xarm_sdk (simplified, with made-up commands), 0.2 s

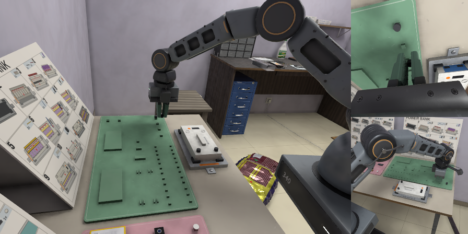R 523 -319 859, 1 0 -100, -99 -16 -1, 10. Base. Camera 555 385 1192, -10 -89 -44, -99 7 9
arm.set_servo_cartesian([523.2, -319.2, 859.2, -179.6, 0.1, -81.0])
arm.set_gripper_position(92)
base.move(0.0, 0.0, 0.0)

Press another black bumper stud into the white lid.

arm.set_servo_cartesian([500.7, -296.0, 870.2, -179.8, 0.3, -81.0])
arm.set_gripper_position(4)
base.move(0.1, 0.0, 0.0)
